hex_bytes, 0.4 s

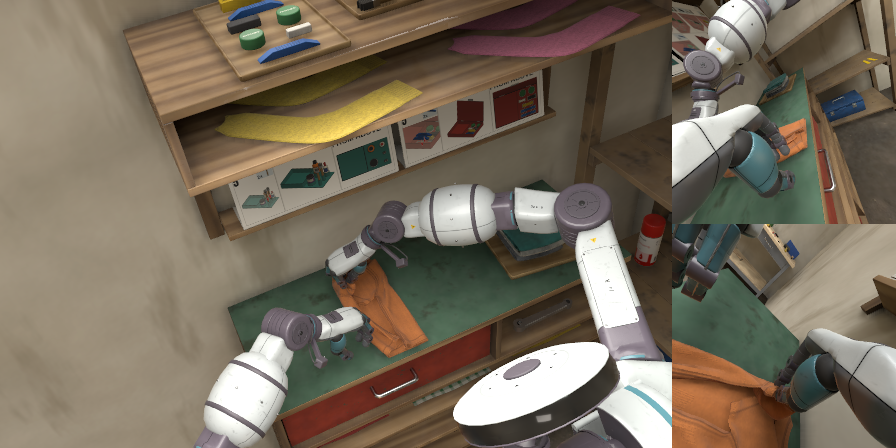R -151 1268 1199, -16 95 28, -96 -9 -26, 0, tips 21 46 153, 31 62 155, 4 58 153. L -126 1267 976, 13 98 13, -74 19 -65, 28, tips 21 -34 153, 30 -82 154, 6 -82 154. Base. Camera 2185, -9 66 75, 99 14 0

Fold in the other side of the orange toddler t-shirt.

7FF6C887776C9279E7FF0800800800800800800800800800800800800800800800C41800800800800800800800800800800800800
